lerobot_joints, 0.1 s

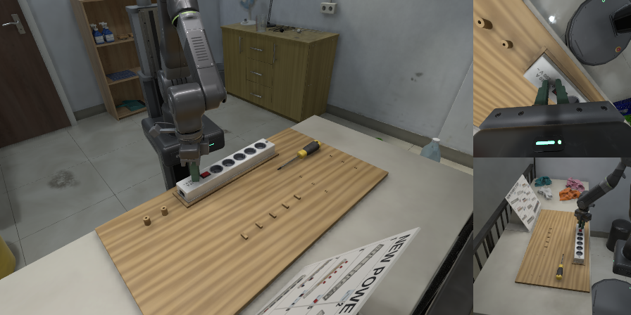R joints 6 31 108 0 41 112, 427 -107 73, 0 0 -100, -88 48 0, 14. Torso joints 424. Base. Camera 1012 -306 556, -71 41 -58, 52 86 -3
{"j1.pos": 6.2, "j2.pos": 30.6, "j3.pos": 108.1, "j4.pos": -0.4, "j5.pos": 41.4, "j6.pos": 112.5, "grip.pos": 12, "t1.pos": 424.1, "forward.pos": 0.0, "left.pos": 0.0, "turn_left.pos": 0.0}

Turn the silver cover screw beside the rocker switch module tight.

{"j1.pos": 6.2, "j2.pos": 30.8, "j3.pos": 107.8, "j4.pos": -0.5, "j5.pos": 41.6, "j6.pos": 94.3, "grip.pos": 12, "t1.pos": 424.1, "forward.pos": -0.1, "left.pos": 0.1, "turn_left.pos": 0.0}
